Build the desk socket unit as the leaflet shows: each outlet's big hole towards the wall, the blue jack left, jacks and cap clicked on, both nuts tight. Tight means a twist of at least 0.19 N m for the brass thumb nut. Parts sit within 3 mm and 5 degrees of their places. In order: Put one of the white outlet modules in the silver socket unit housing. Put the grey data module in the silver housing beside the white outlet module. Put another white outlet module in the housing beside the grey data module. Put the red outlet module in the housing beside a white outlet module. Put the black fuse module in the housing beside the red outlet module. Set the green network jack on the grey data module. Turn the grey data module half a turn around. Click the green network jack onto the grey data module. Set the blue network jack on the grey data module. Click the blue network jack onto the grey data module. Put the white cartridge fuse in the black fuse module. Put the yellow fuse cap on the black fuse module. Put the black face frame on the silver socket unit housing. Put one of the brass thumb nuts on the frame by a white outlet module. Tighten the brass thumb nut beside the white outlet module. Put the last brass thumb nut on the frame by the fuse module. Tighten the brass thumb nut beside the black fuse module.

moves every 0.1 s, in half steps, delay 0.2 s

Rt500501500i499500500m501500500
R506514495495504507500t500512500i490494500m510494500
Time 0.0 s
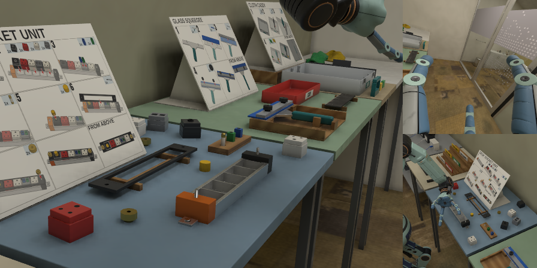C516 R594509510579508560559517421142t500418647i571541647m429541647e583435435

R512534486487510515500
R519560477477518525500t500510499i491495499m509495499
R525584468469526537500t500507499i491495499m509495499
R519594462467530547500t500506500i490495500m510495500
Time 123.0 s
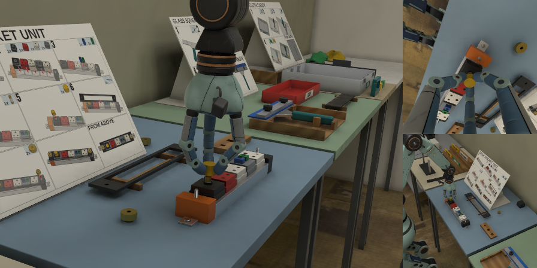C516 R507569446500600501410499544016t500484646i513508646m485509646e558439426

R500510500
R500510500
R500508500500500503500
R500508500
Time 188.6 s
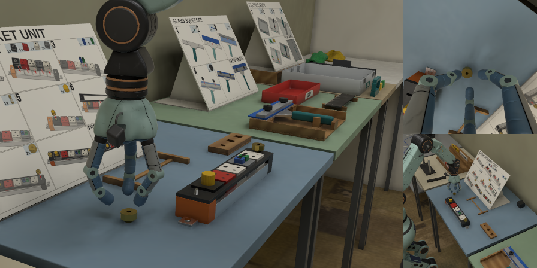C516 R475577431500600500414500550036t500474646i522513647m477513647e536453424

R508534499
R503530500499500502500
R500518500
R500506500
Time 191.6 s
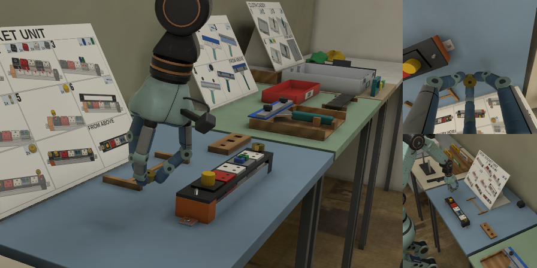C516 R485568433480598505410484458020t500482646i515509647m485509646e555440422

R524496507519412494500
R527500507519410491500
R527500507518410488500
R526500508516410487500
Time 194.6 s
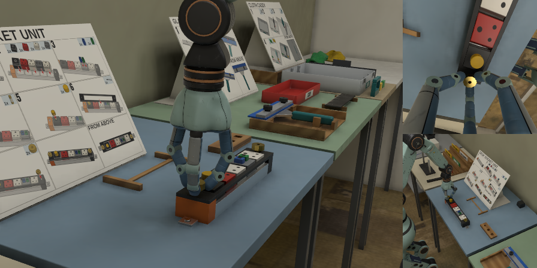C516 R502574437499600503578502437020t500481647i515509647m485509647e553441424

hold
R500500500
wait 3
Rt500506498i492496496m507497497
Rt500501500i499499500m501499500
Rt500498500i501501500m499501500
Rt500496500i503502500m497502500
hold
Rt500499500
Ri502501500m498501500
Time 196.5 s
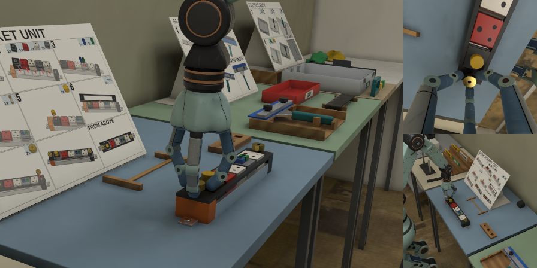C516 R502573437499600503578502437029t500478647i520511647m480511647e554441424

R497486500496490499500
R500492500497468498500
R500498500498458499500
R498500499500474500500
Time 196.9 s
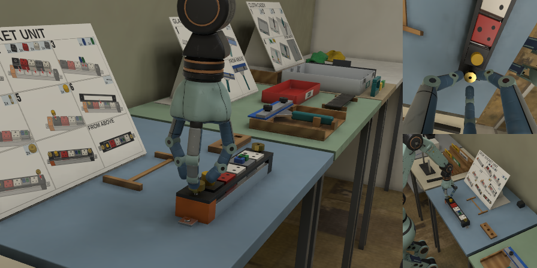C516 R502570437500600500580500439029t500478647i520511647m480511647e556440424

hold
R500500500
hold
Rt500506500i495497500m505498500
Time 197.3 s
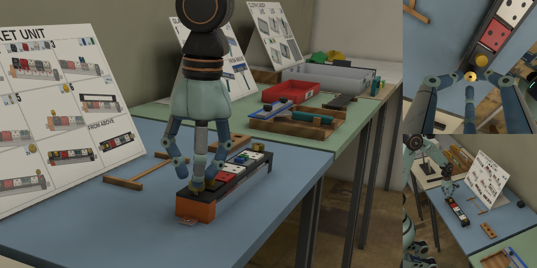C516 R502570437500600500590500456029t500478647i520511647m480511647e556440424

hold
R502502501t500506500i495497500m505497500
Rt500503499i497498499m503498499
R500504500t500506497i492496496m507496496
R500510500t500500499i499499500m501499500
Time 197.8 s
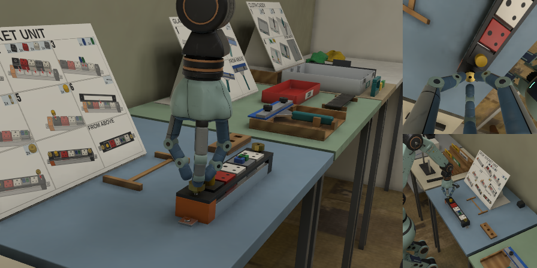C516 R502570437500600500590500456018t500484647i515509647m485509647e556440424

R500512500500518500500t500499501
R500508500500564500500
R500510500500602500500t500499501i503502503m497502503
R500510500500616500500i504503503
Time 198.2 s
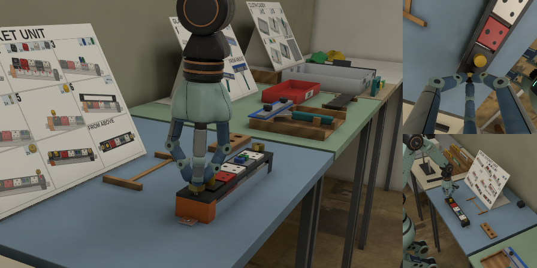C516 R502571437500600500578500438010t500485646i511505645m489506645e555440424

R500510500500618500500i504504503m496502503
R500510500500618500500i505504503m495503503
R500510500500618500500i505505503
R501510498500620500500i506505504m494503504
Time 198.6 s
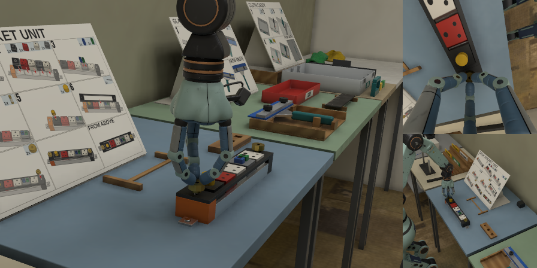C516 R502571437500600500513500401010t500485647i511505645m489506645e555440424

R501510498500620500500i506506504m493504504
R501510498501620498500i507507504
R501510498500618497500m492504504
R501512498498618499500i508508504m492504504
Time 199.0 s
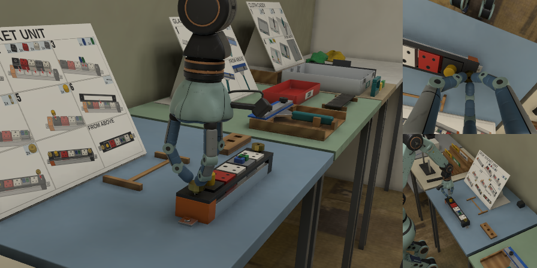C516 R502570437499600500423500436011t500485647i511505645m489507645e555440424

R500512500500620500500i508508504m492504504
R501512498500620500500
R501512498498618499500i509508505m491504505
R501512498498618499500i505503502
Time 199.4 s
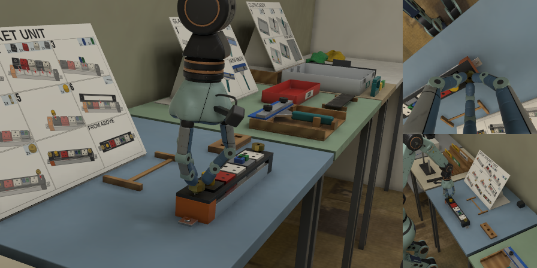C516 R502570437499600501400499510012t500485647i511506645m489507646e555440424

R503512500498620499500i497497498m491504504
R503512500497618500500i495495497m491504505
R501512498499618502500m490504505
R501512498500620500500
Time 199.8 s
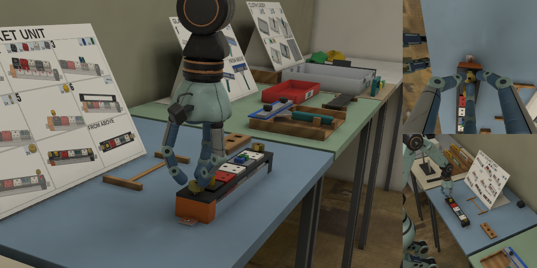C516 R502570437500600500445499584017t500485647i517511648m488508646e555440424

R501512498498620499500
R501512498497618500500i499499500m489504505
R501512498499618502500
R501512498500618500500m488503505
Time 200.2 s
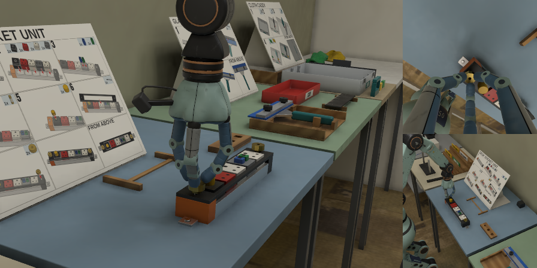C516 R502570437500600500532500595015t500485647i514508647m488508646e555440424

R501512498500618500500
R501512498500620500500m487503506
R501512498502600501500
R500512497502554501500m486503506
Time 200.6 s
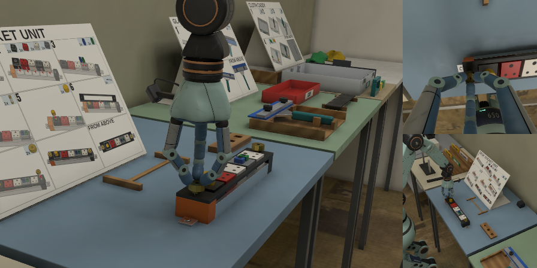C516 R502571437500600500597500525014t500485647i513508647m489508646e555440424

R500512497500516500500m485503506
hold
Rm483504506
R498510499
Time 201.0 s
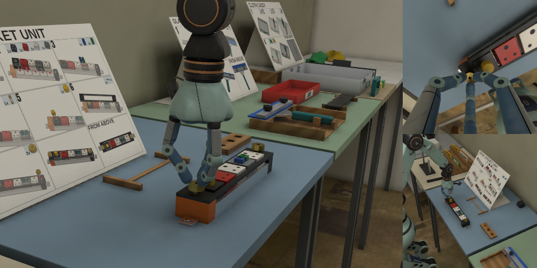C516 R502571437500600500600500500013t500485647i513508647m490507646e555440424

R498502499m482504506
R498498499500482500500m482504506
R501498498500436500500m494501502
R500498500500398500500m509498497
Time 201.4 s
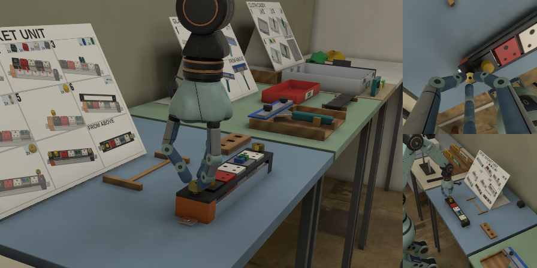C516 R502570437500600500600500506022t500485647i513508647m475510651e555440424

R500500500500386500500m512497496
R500500500500382500500
R500500500499382502500m505499498
R500500500499384502500
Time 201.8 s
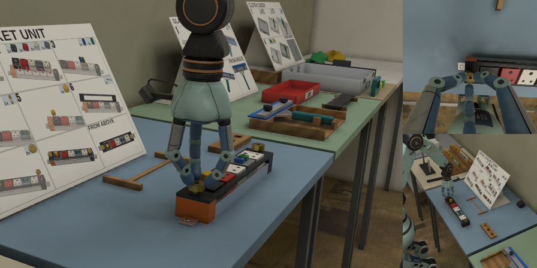C516 R502570437500600500571500570017t500485647i514508647m483508648e555440424

R500500500500384500500
R500500500501382498500
R500500500500384500500
R500500500500384500500
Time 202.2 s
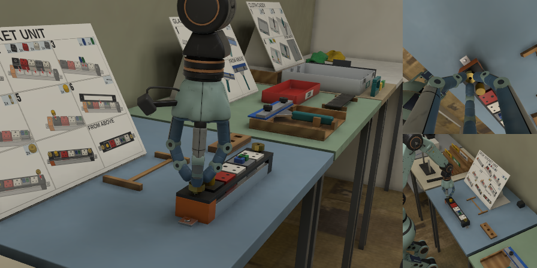C516 R502570437500600500478500598015t500485647i514508647m486508647e556440424

R500500500500384500500
R500500500500382500500
R500500500500382500500
R500500500501382498500
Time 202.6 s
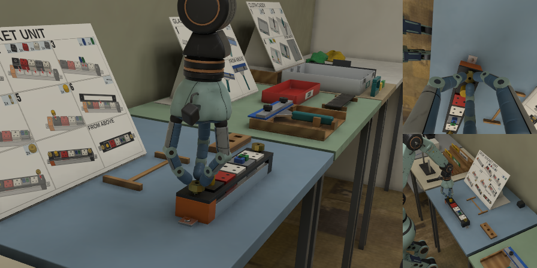C516 R502570437499600500410499545015t500485647i514508647m487508647e556440424

R500500500501382498500
R500500500500384500500
R500500500500384500500
R500500500501384498500
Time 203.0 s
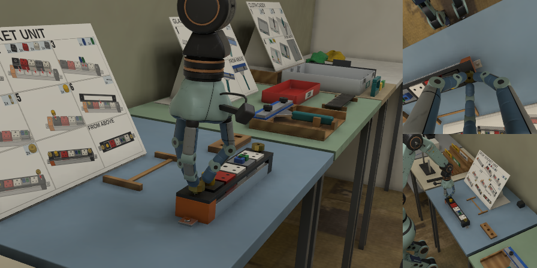C516 R502570437499600500409499458015t500485647i514508647m487508647e556440424

R500500500501382498500
R500502500500380500500
R500500500500382500500
R500500500500384500500
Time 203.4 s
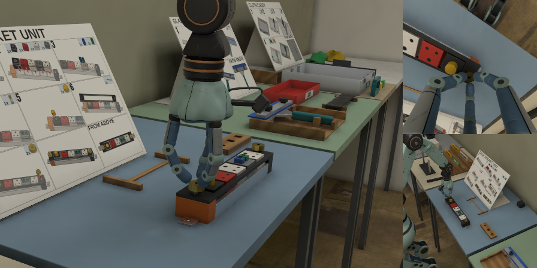C516 R502570437500600500466500406015t500485647i514508647m487508647e556440424

R500500500500384500500
R500500500501382498500
R500500500501384498500
R500502500500402500500
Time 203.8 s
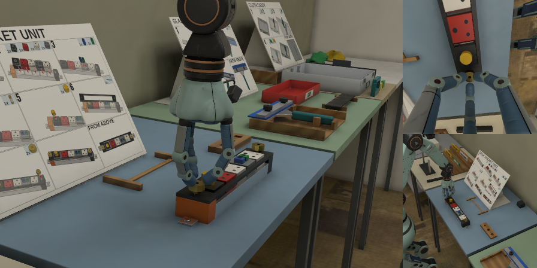C516 R502570437500600500561500421015t500485647i514508647m487508647e556440424

R500508500500448500500
R500512500
hold
hold
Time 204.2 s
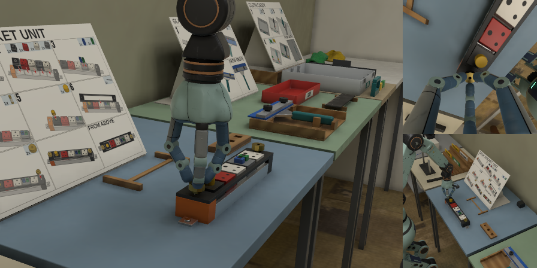C516 R502571437500600500590500456015t500485647i513508646m487508647e555440424

R498508499499550502500
R498508499499600502500
R500508500500616500500i500501501
R500508500500620500500
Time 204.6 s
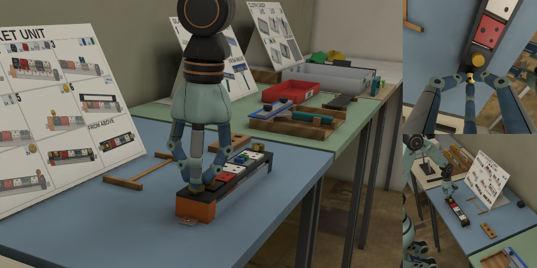C516 R502571437500600500569500428015t500485647i514506646m487508647e555440424

R498508499499618502500i500502501m500499499
R500508500499620502500
R500506500500622500500i500503502m500499500
R500506500500620500500
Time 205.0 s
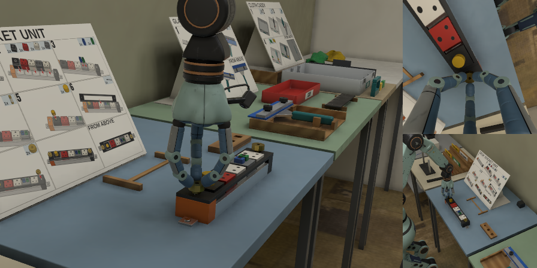C516 R502571437499600500497500400015t500484647i513506646m487508646e555440424

R500508500500618500500i501504502
R500508500500620500500i501504502
R500508500500620500500m501499500
R500508500500618500500i501505502
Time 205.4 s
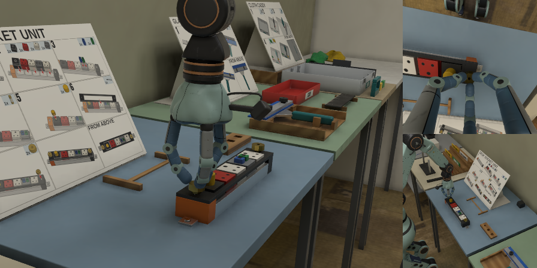C516 R502571437500600500420500440014t500484647i513506646m486508647e555440424

R500508500500620500500i502505502
R500508500500622500500t500500499
R500508500500618500500m502498499
R501508498500620500500i503505503
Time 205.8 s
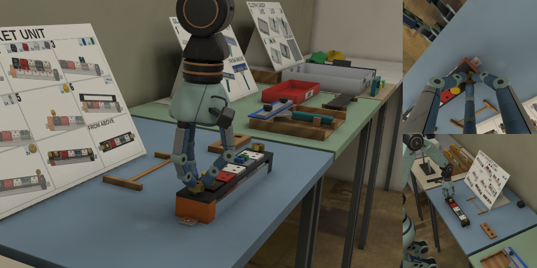C516 R502571437500600500406500535014t500485646i512507646m486508647e555440424

R501508498500618500500
R501508498500620500500t500500501i503505503
R501508498500618500500i504505503
R501508498500622500500i504505503
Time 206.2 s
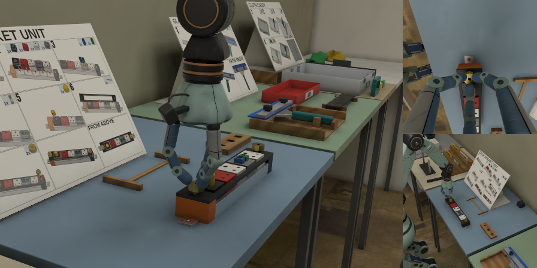C516 R502571437500600500458500591015t500485646i512507646m486508647e555440424

R501508498500622500500i505505503m503497499
R501508498498620499500
R501508498498620499500
R500508500500618500500
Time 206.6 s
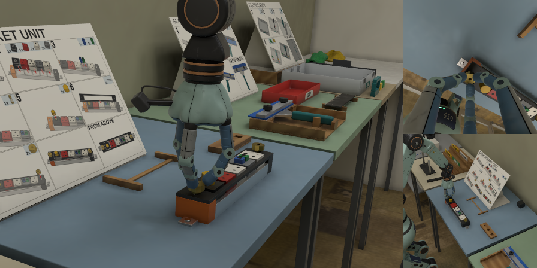C516 R502571437500600500555500583015t500484647i513508647m486509647e555440424

R500510500500618500500m502496499
R501510498500612500500
R501510498500570500500
hold
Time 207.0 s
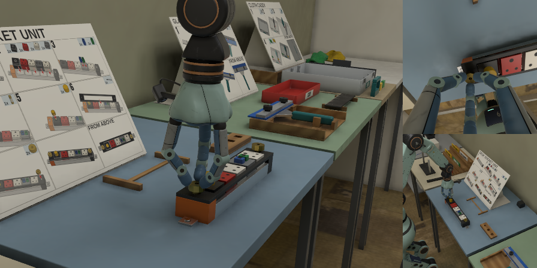C516 R502571437500600500599500513015t500484647i513508647m487508647e555440424

R500508500498506499500i504504503m501497499
hold
Ri504504502
hold
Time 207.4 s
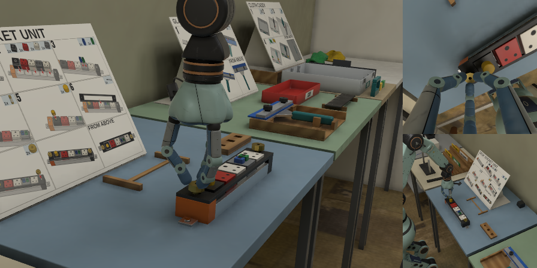C516 R502571437500600500600500502014t500484647i513508647m487507646e555440424

R500502500
R500496500499494502500m500499499
R500494500499452502500i501500500
R500496500500406500500i498497499
R500500500500386500500i497497498m499502501
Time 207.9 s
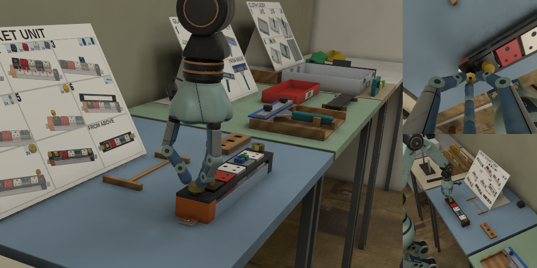C516 R502571437500600500600500509017t500484647i517511648m488506646e555440424

R500500500500386500500
R500500500500384500500i498499499
R500500500500382500500i499499500
R500500500500382500500
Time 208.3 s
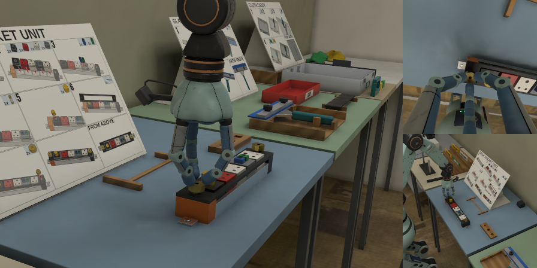C516 R502570437500600500559500581015t500484647i514508647m487507646e556440424

R500500500500384500500
R500500500500384500500
R500500500500382500500
R500500500500384500500
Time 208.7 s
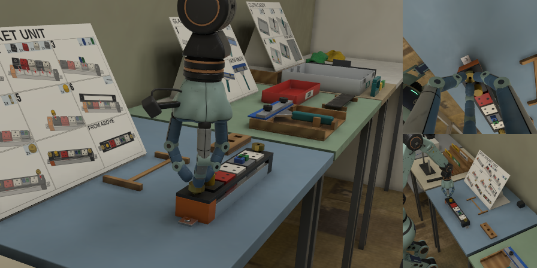C516 R502570437499600500474500596015t500484647i513508647m487507646e556440424

R500500500501384498500
R500500500501384498500
R500500500498384499500
R500500500498382499500
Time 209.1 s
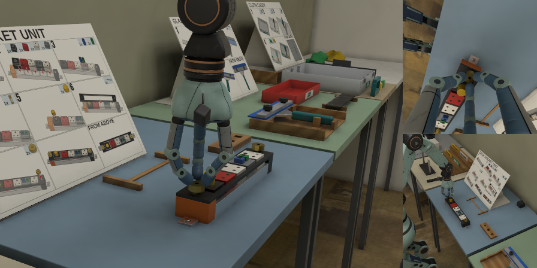C516 R502570437500600500404500530015t500484647i513508647m487507646e556440424

R500500500500384500500
R500500500500382500500
R500500500500382500500
R500500500500382500500
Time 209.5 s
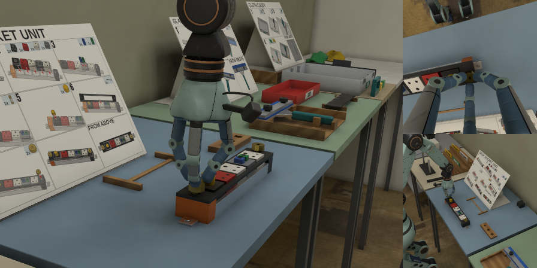C516 R502570437500600500411500454015t500484647i513508647m487507646e556440424

R500500500500382500500
R500500500500384500500
R500500500500384500500
R500500500502382501500
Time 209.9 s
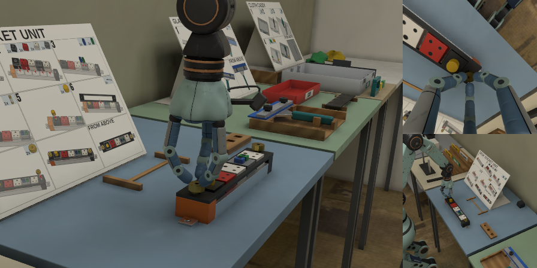C516 R502570437500600499492499400015t500484647i513508647m487507646e556440424

R500500500502384501500
R500500500500384500500
R500502500500392500500
R500508500500434500500
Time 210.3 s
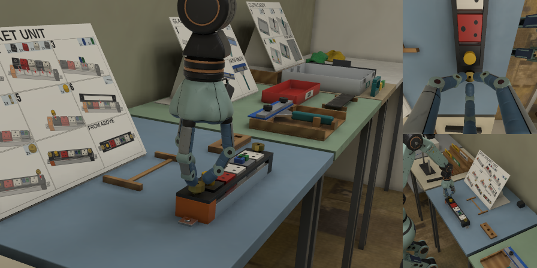C516 R502570437500600500573500432015t500484647i513508647m487507646e556440424

R500512500500476500500
R500510500
hold
hold
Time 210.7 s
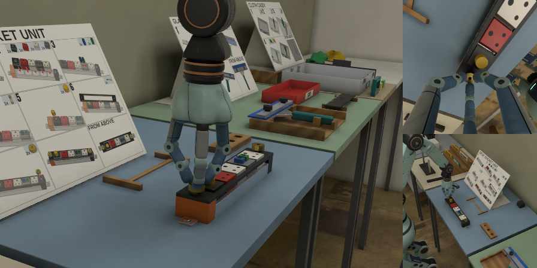C516 R502571437499600500590501457014t500484647i513508646m487507646e555440424

R498508499500552500500i501500501
R498508499500602500500
R498508499500616500500
R498508499499618502500
R500508500499620502500
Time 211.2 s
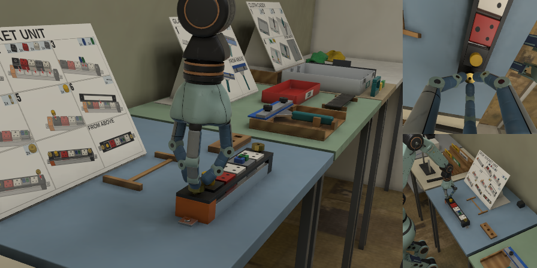C516 R502571437500600500560500420014t500484647i513507646m487508646e555440424

R500508500500620500500i500502502
R498508499500620500500
R498508499500618500500
R500508500499620502500t500501499i501503502
